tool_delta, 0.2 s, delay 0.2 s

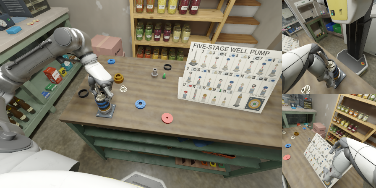R 468 160 315, -28 96 -7, -24 0 97, 38, tips 13 14 127, 17 88 129, 7 47 80, -11 43 71. L -172 407 324, -14 96 -23, -87 -1 48, 31, tips 14 -18 123, 17 -81 124, 7 -49 68, -11 -47 60. Base. Camera 512, 0 76 65, 100 0 0

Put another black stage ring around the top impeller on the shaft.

R500500500500500500501t500500500m500500500r500500499 L500500501500500500507t499506505i500494504m500500502r500500502
